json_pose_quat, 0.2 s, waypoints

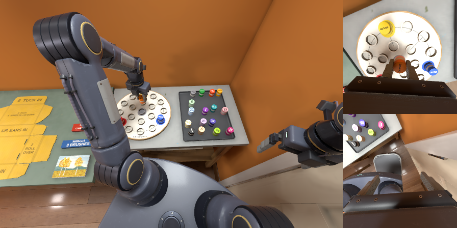R 261 -228 313, 0 0 -100, 0 -100 0, 110. L 425 359 107, 0 -1 -100, 2 -100 1, 31. Base. Head 22 58. Camera 35 26 729, 49 20 -85, 38 -93 0
{"right": {"position": [0.261, -0.228, 0.313], "rotation": [0.001, -1.000, 0.000, 0.001], "gripper": 0.110}, "left": {"position": [0.425, 0.359, 0.107], "rotation": [0.003, 1.000, 0.011, -0.001], "gripper": 0.031}, "base": [0.000, 0.000, 0.000], "head": [0.386, 1.015]}

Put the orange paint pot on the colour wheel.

{"right": {"position": [0.261, -0.228, 0.314], "rotation": [0.001, -1.000, 0.000, 0.000]}, "left": {"position": [0.416, 0.414, 0.106], "rotation": [0.000, 0.999, 0.036, 0.000], "gripper": 0.021}, "head": [0.385, 1.014]}
